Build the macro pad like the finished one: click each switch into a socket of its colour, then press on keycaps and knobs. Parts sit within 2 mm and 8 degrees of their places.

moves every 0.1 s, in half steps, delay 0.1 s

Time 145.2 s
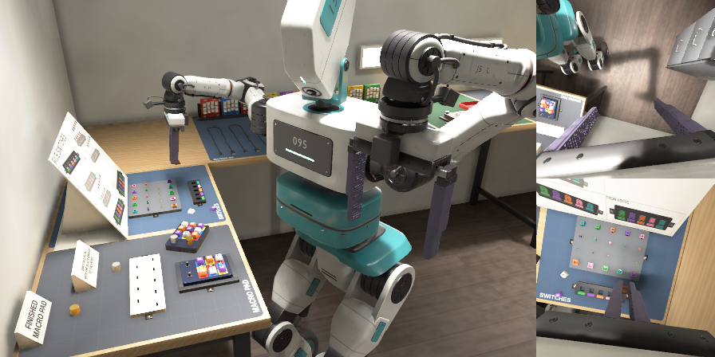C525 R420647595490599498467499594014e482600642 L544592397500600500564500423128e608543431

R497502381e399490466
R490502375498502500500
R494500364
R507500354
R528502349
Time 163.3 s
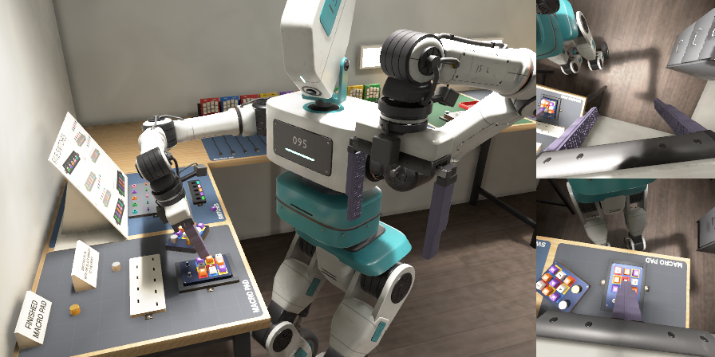C525 R459653477533594509527500404000e423601544 L544592397500600500564500423128e608543431

R500426500
R500448500
R500472500
hold
hold
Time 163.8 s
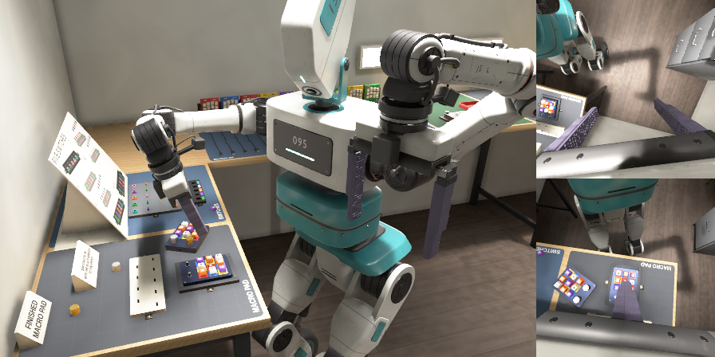C525 R459641477533594509527500404000e424596542 L544592397500600500564500423128e608543431

R500500500
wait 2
R497502503500502502500e498492508
R491504514499506504500e495482525
R485506532500510508500e491474543
R481508549499514512500e489468563
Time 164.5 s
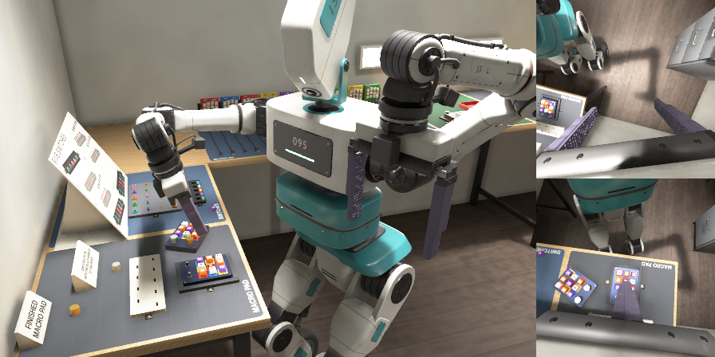C525 R458641478532595508525500403000e423594545 L544592397500600500564500423128e608544431

R482512564499520514500e489468579
R488516575500522510500e493472591
R497518579499522506500e501472592
R508520575499522504500e507472593
R516518567500520500500e510482578
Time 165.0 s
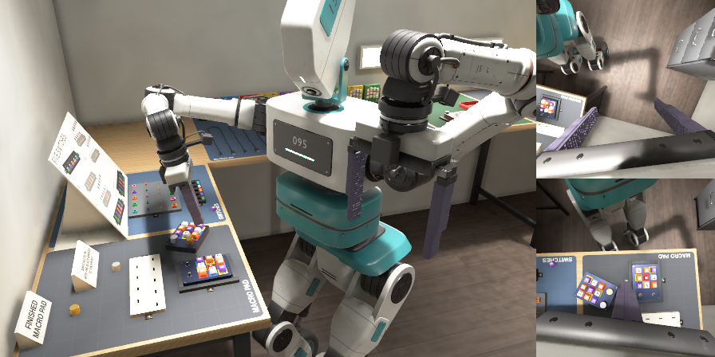C525 R455645498522597501505500400000e421584572 L544592397500600500564500424128e608543431

R520514551501514496500e510490559
R516510532501510496500e506498538
R507504514e503500517
Re501496504
R500500500
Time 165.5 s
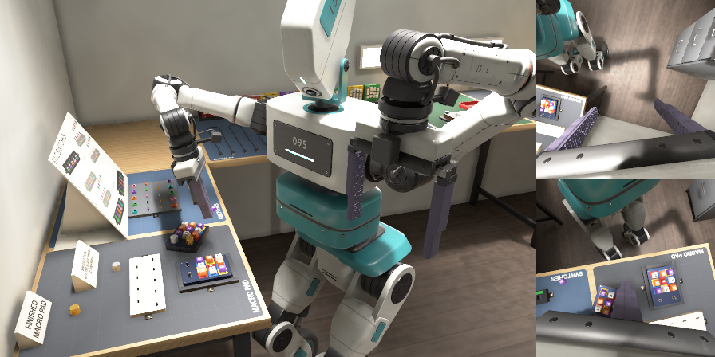C525 R459648508524597499495500400000e423582581 L544592397500600500564500423128e608544431

hold
R500500500500500500530
R501500506498502500500
R501500515498506498500
R498500536500516492500
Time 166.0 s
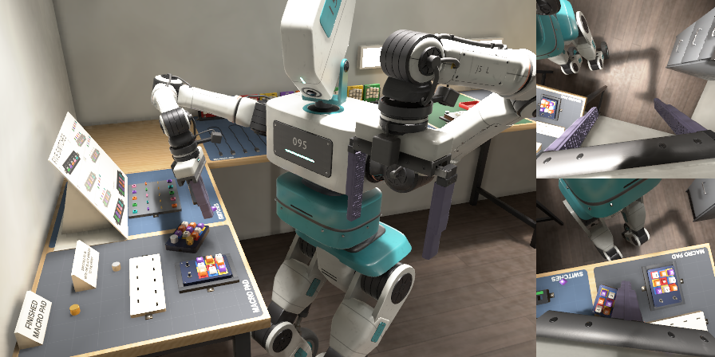C525 R459648508524597499494500400000e423583582 L544592397500600500564500423128e608544431

R498500567497528485500
R496500595494538480500
R495502609493546476500
R495512609493548476500
R493528607492544478500
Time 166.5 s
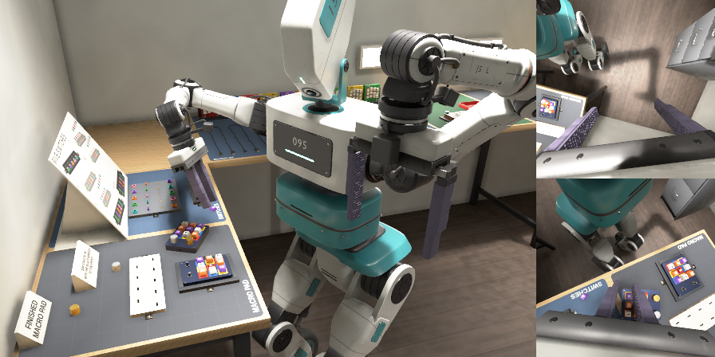C525 R457649531537591483461498408030e442598621 L544592397500600500564500423128e608544431

R495540601492540482500
R502552588491536486500e643550576
R508554567492528488500e617538546
R507538536497514493500
R501522515500504498500
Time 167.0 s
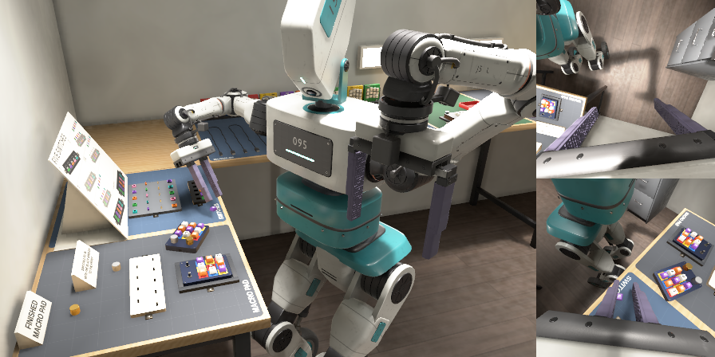C525 R457659553541583462434499425030e473609639 L544592397500600500564500423128e608543431

hold
R500502502
hold
hold
hold
R498504502
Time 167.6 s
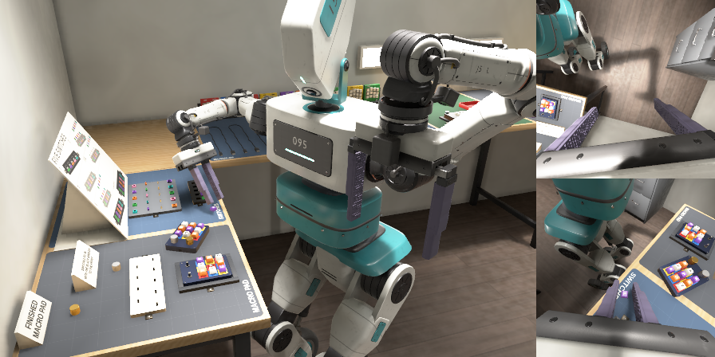C525 R457662554541582461432500426030e475610640 L544592397500600500564500423128e608543431

R498510502500496500494
R497514503
R495516503500496500500
R498516502
R500514500
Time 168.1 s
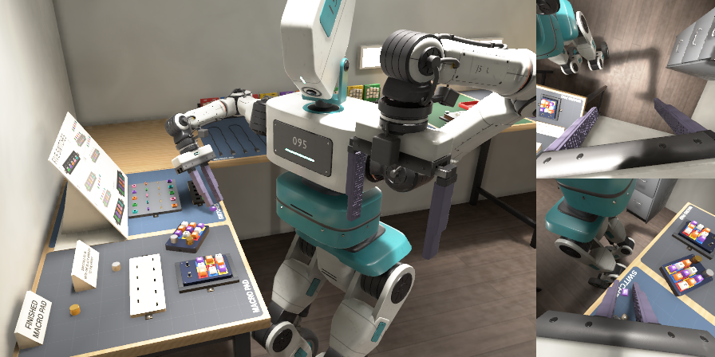C525 R457665555543582463434500424024e474609640 L544592397500600500564500423128e608543431

R500510500
R500506500
R500504500
hold
R500502500
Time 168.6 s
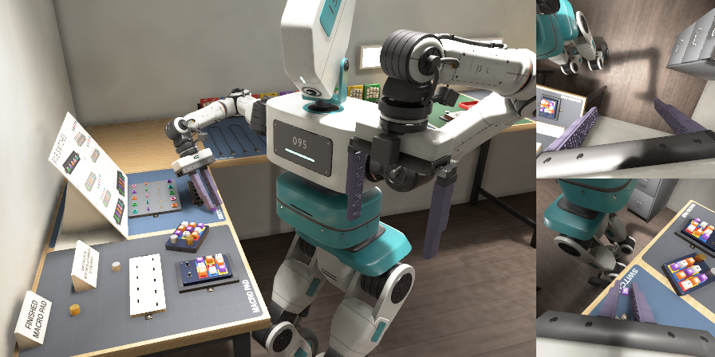C525 R457667555543582463435500424024e474609640 L544592397500600500564500423128e608543431

R500502500500500500476
R500500500
hold
hold
hold
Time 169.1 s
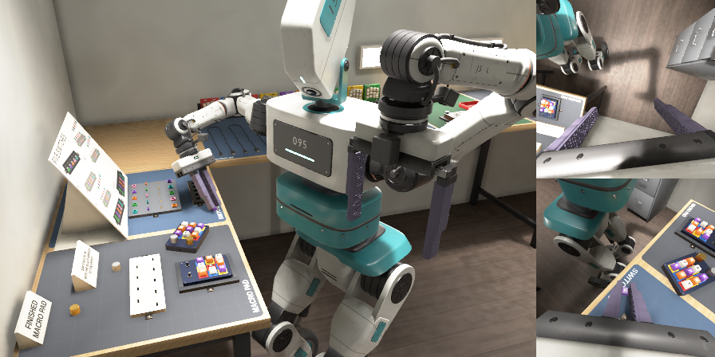C525 R457668555542582463435499424014e474609640 L544592397500600500564500423128e608543431

hold
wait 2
R500490500
R499478496
R490456478502506500500
R481438453502514500500e458498485
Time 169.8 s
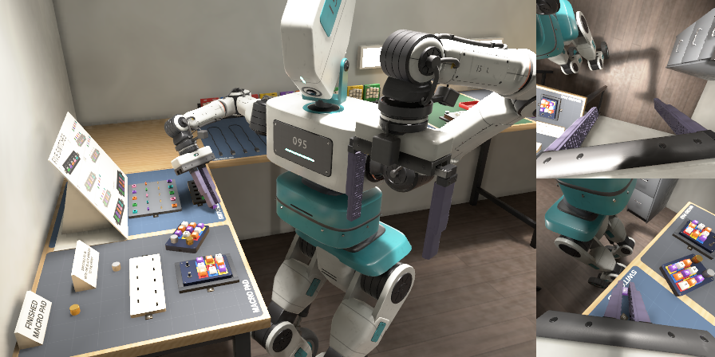C525 R456664554542583463434500425014e474608640 L544592397500600500564500423128e608543431

R470442422502526502500e438492474
R461458396500534502500e422478465
R458478383500538502500e414470455
R457492378500542502500
R461498377500546502500
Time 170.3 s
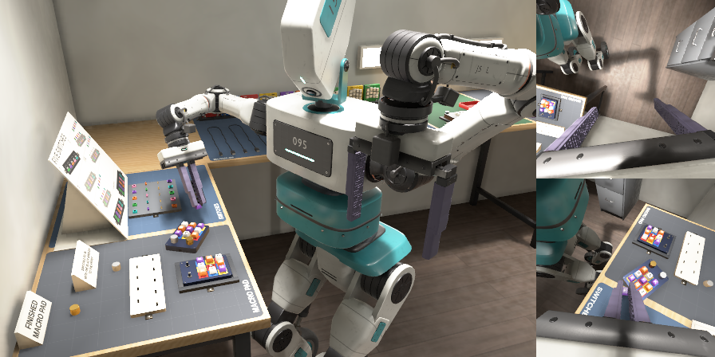C525 R447653529529584455416500446014e455604631 L544592397500600500564500423128e608543431

R463500378500550502500
R467502378500554502500
R472500382500558502500
R482500392500562502500e435458394
R490500402500562502500
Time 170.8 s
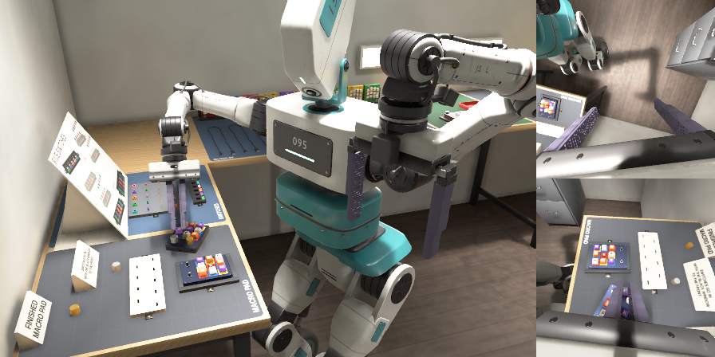C525 R439653496504586449400500493014e433594609 L544592397500600500564500423128e608543431

R500500416498564502500
R509500430498566502500
R520500443498570502500
R534500456496574501500
R547504471495578503500
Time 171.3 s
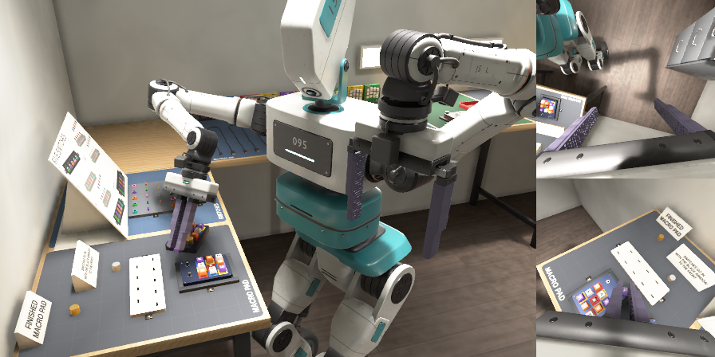C525 R442653476472585456415499553014e422584573 L544592397500600500564500423128e608543431

R557510490497580503500
R564518506497578503500
R560524515497564503500e550510372
R546524516497546503500e546498412
R524518511498524500500e530486457
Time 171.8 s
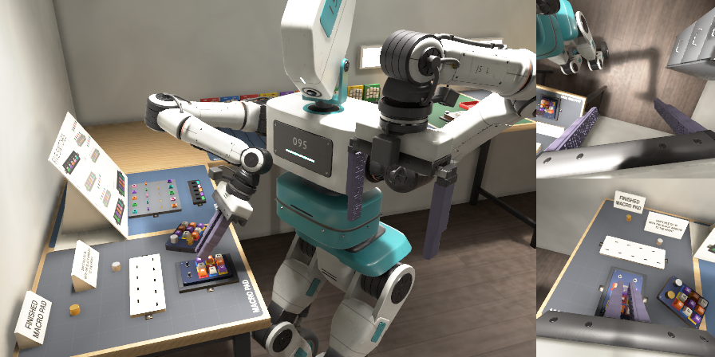C525 R458657476447583481466499594013e431583530 L544592397500600500564500423128e608543431

R509510504500508498500e513484486
R502508500500502498500e507488495
R500506500e507486497
R500504500500500500500e502494498
R500502500e500498500
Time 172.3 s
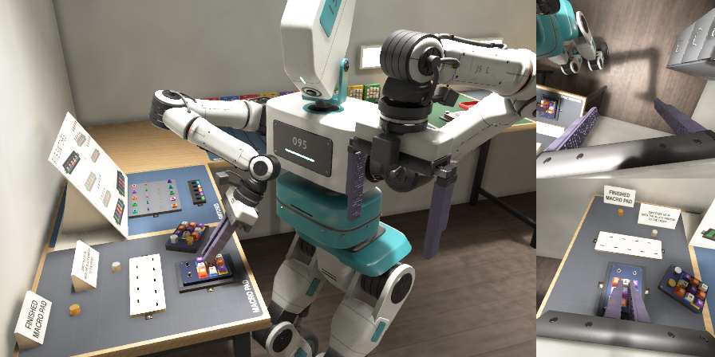C525 R460660477446583485473500596013e435580524 L544592397500600500564500423128e608543431

R500502500
hold
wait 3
R500504500
R500508500
R500508500
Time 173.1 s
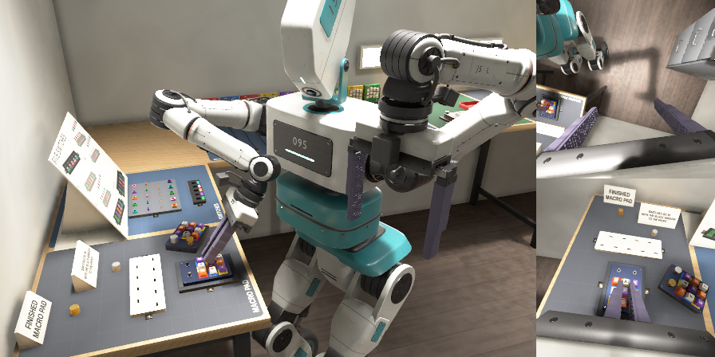C525 R460660477446583485473500596013e436580523 L544592397500600500564500423128e608543431

R500506500
R500504500
hold
R500502500
hold
hold
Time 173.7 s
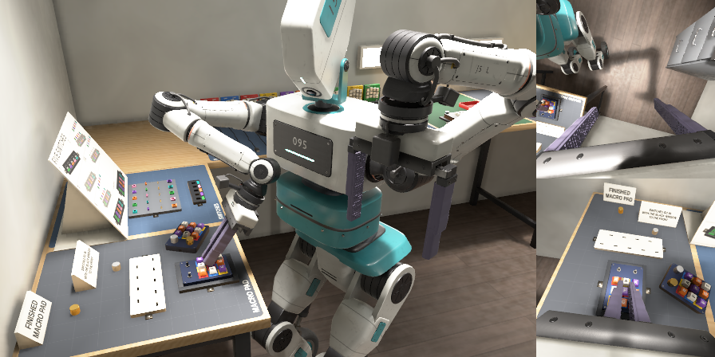C525 R460662477446583485473500596013e436581523 L544592397500600500564500423128e608543431

R502500500500500500510
R502500500500500500506
R500500500
hold
hold
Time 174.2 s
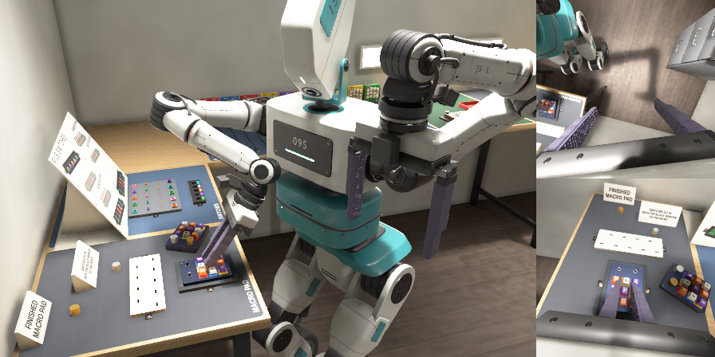C525 R460662477446583485473500596021e436581523 L544592397500600500564500423128e608543431

hold
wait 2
R500494500
R500488500
hold
R502496498
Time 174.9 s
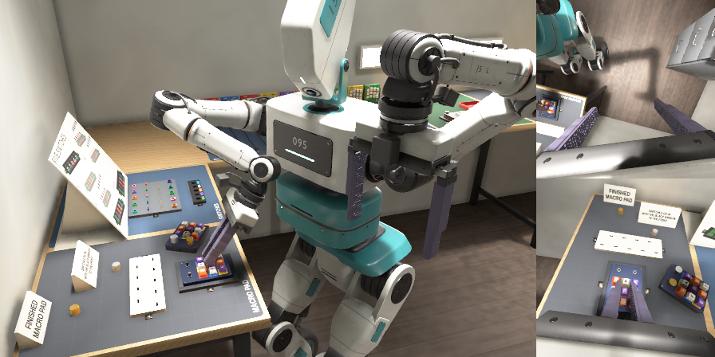C525 R460660477446583485473500596019e436580523 L544592397500600500564500423128e608543431

R502498498500500500481
hold
hold
hold
R500502500
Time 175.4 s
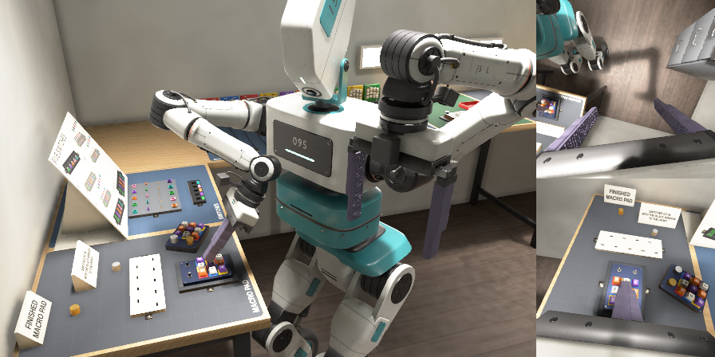C525 R460660477446583485473500596000e436580523 L544592397500600500564500423128e608543431

R500506500
R500510500
R500516500
R500520500
R500524500
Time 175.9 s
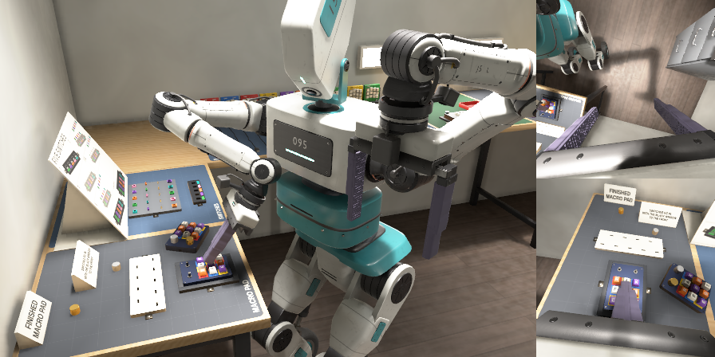C525 R460661476445582485473500596000e436581523 L544592397500600500564500423128e608543431

R500530502
R500530502
R500528502
R500514502
R500502500
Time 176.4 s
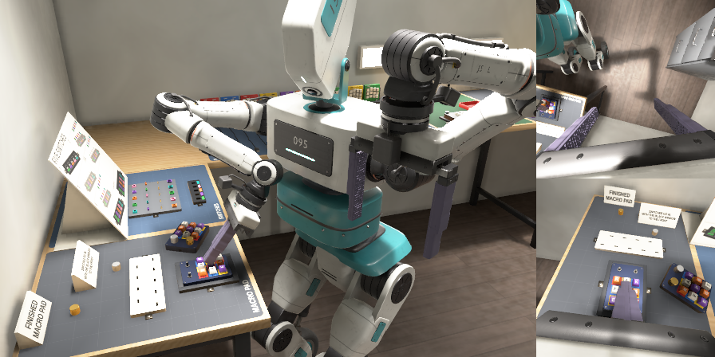C525 R460662476444581484473500596000e436581522 L545592397500600500564500423128e608543431

R500498500
hold
hold
hold
R491490502
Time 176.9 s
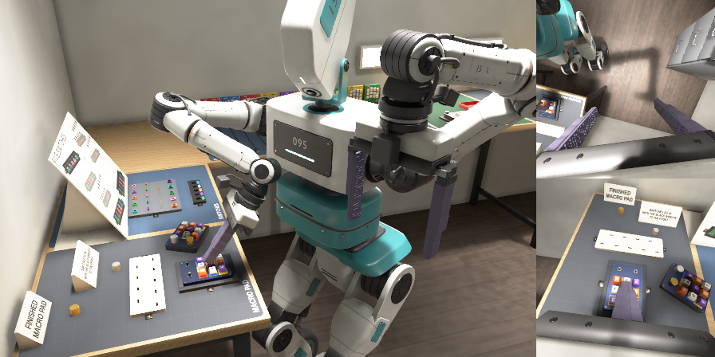C525 R460661476446583485473500596000e436581523 L544592397500600500564500423128e608543431

R479480502500500498500
R452478504501504494500
R421482506502506490532
R400490509503506488500
R387498511503508486500
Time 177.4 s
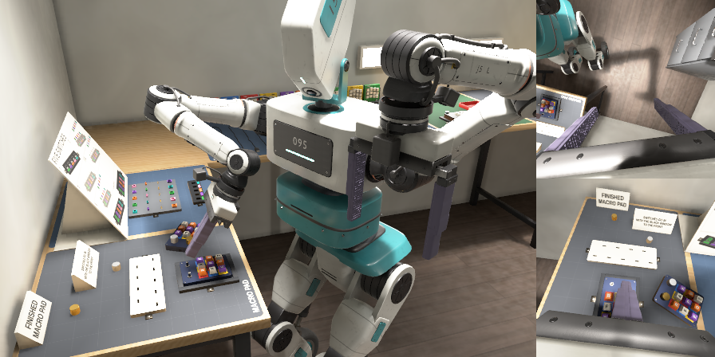C525 R447657477450586488476500597000e430579534 L544592397500600500564500423128e608543431

R381500511503508486500e474506584
R381500511503508488500
R383500512503508488500
R387504511503508488500
R402512508500506490500
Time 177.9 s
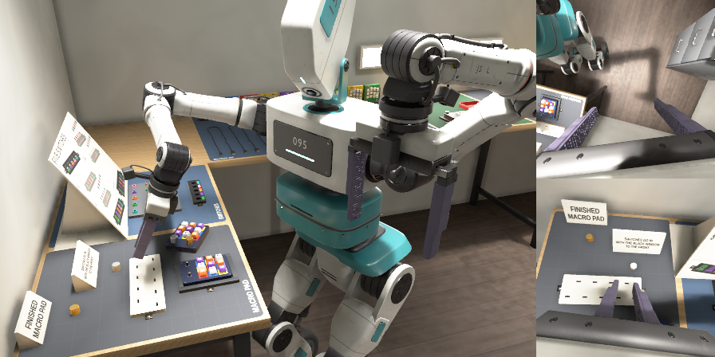C525 R411657481462592495484499599032e422583557 L544592397500600500564500423128e608544431

R423522508500504492500
R454522504501502496500
R482518500
R496510499
hold
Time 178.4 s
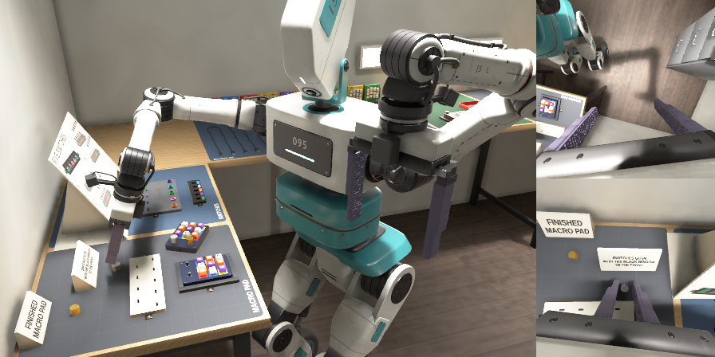C525 R400662482466594496486500599032e421586559 L544592397500600500564500423128e608543431

hold
hold
hold
R500512498500500500495
R500524498
R498526500
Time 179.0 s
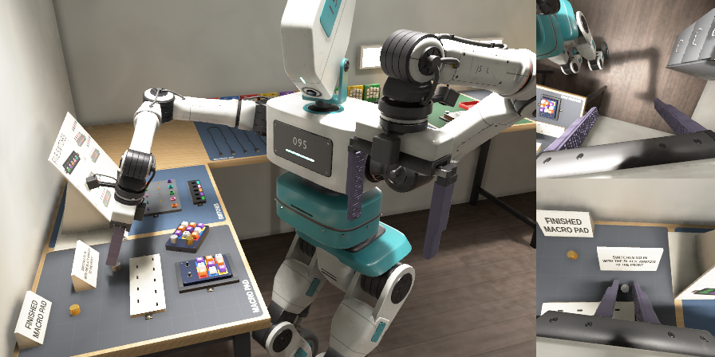C525 R400665481466594496486500599032e421588558 L544592397500600500564500423128e608543431

R498522500
R500516500
hold
hold
R500500500500500500473
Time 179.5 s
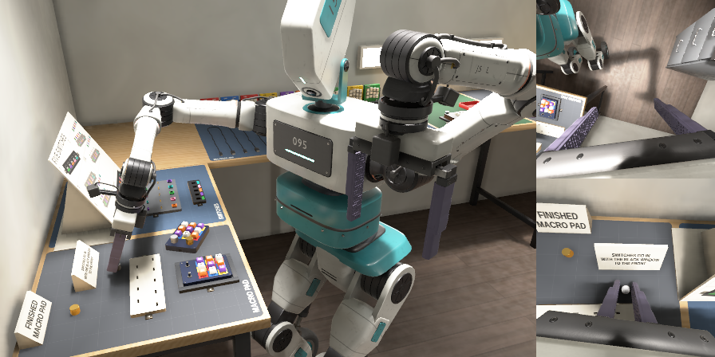C525 R400668481466594496486500599027e421589558 L544592397500600500564500423128e608543431

hold
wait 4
R502490500
R508478500
R529460498500498500500
R554448495500496498500e506464501
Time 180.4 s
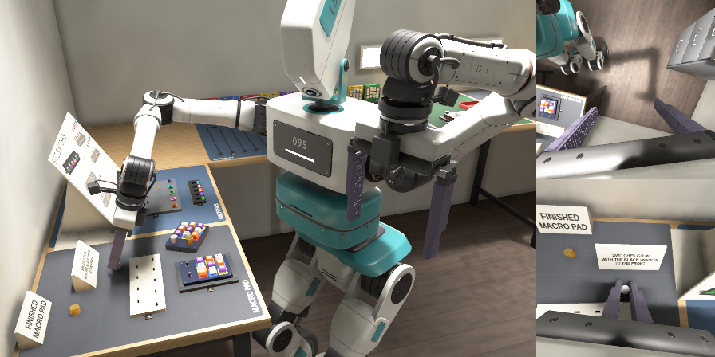C525 R401666481466594495486500599019e421588558 L544592397500600500564500423128e608543431

R586458492500492498500
R608478490500490500500
R619492491500490500500
R621498491500490498500
R610502493500490498500
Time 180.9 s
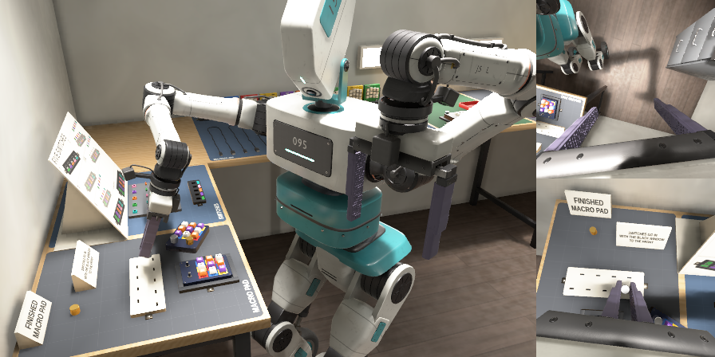C525 R425657479466594492479500598019e423582554 L544592397500600500564500423128e608543431

R591504493500492498500
R559508494
R529512498500498498500
R510512500
R502508498
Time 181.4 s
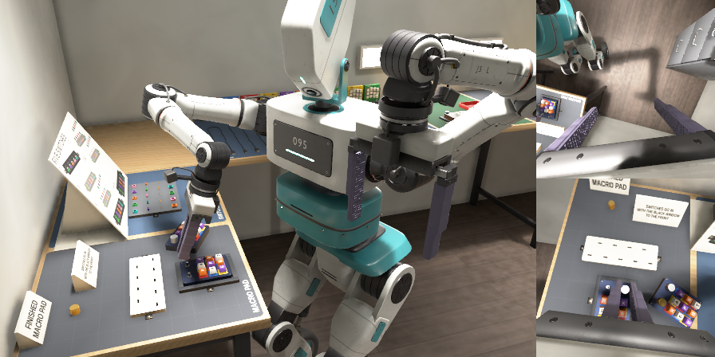C525 R445658478467594491473500596019e425581545 L544592397500600500564500423128e608543431

R500506498
hold
hold
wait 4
R500502502
R500506502
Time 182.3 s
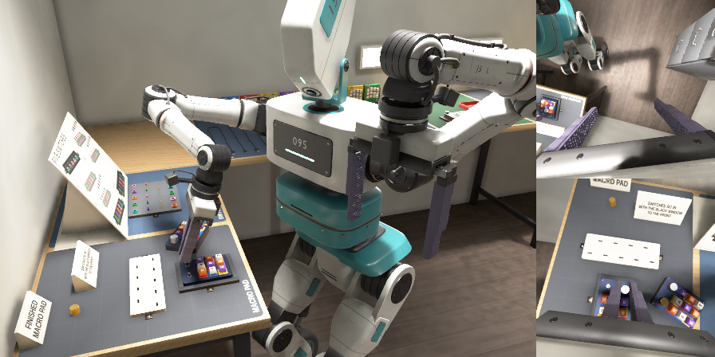C525 R446660478467594491473500596019e425582545 L544592397500600500564500423128e608543431

R500508502
R500508500
R500510500
R500514500
R500516500e501502496
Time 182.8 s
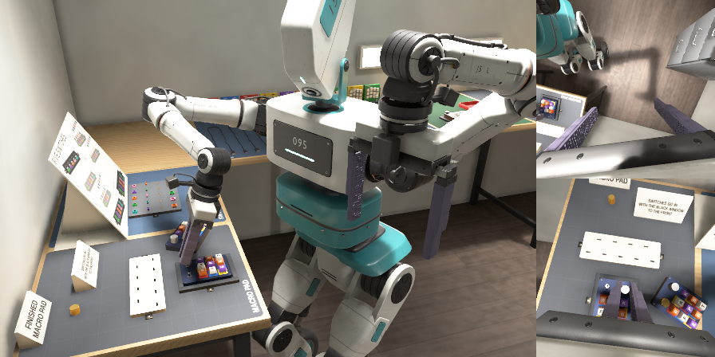C525 R446663478467594491473500596019e425583544 L544592397500600500564500423128e608543431

R500518500
R500522500
R500526500
hold
hold
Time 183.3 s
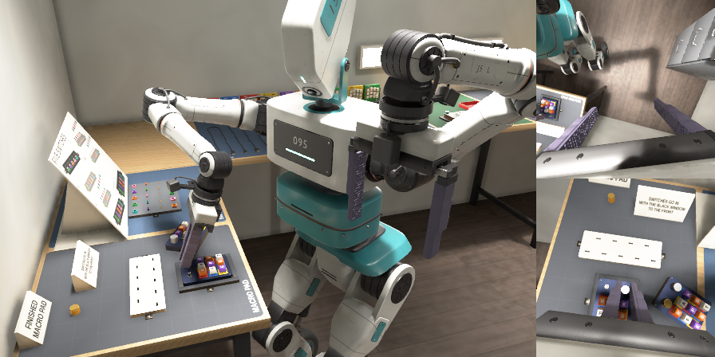C525 R445664478467594490473500596019e425583544 L544592397500600500564500423128e608543431

R500506502
R500496502
R500494500502500500500
hold
hold
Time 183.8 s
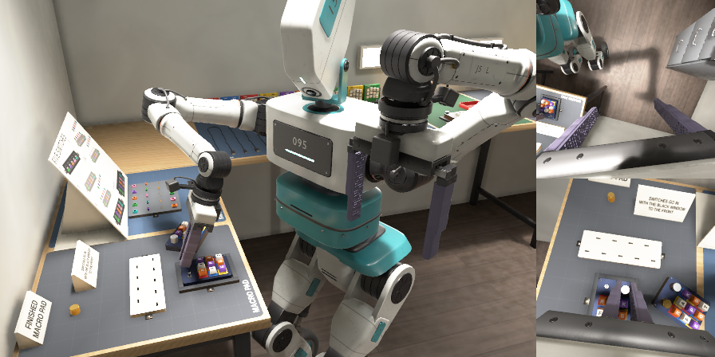C525 R446663478467594491473500596019e425583544 L544592397500600500564500423128e608543431

hold
R500500500500500500510
R500500500500500500506
hold
hold
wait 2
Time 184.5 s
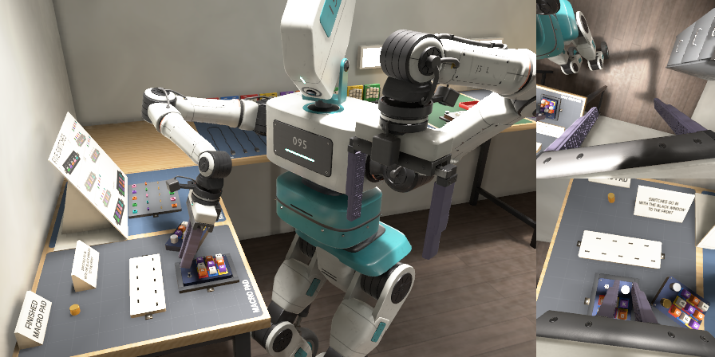C525 R445663478467594491473500596029e425583543 L544592397500600500564500423128e608543431

hold
hold
R500484500
R500472500
R498480500
R495494497
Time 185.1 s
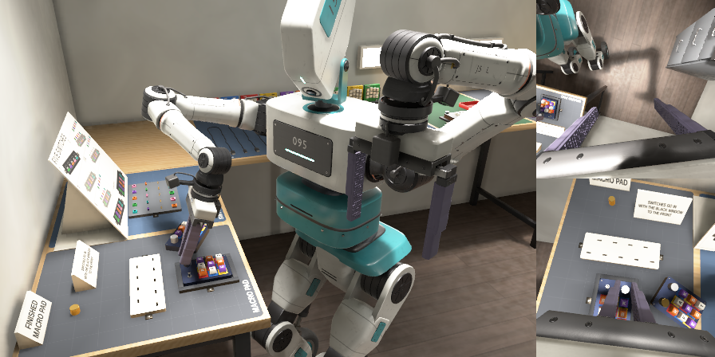C525 R445660478467594491473500596025e425581544 L544592397500600500564500423128e608543431

hold
hold
R500500500500500500476
hold
hold
hold
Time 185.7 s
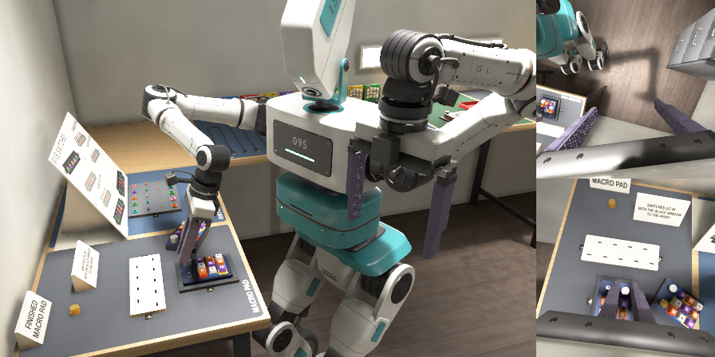C525 R445659478467594491473500596025e425581544 L544592397500600500564500423128e608543431

hold
hold
hold
R500504500
R500510500
R500518500
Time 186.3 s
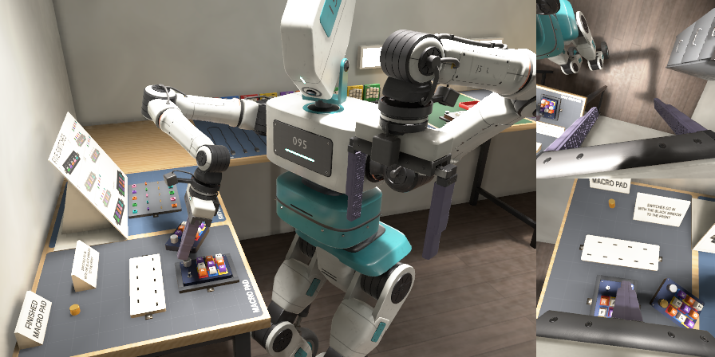C525 R445660478467594491473500596000e425581544 L544592397500600500564500423128e608543431

R500524500
R502532500
R502538502
R502538500
R502536500
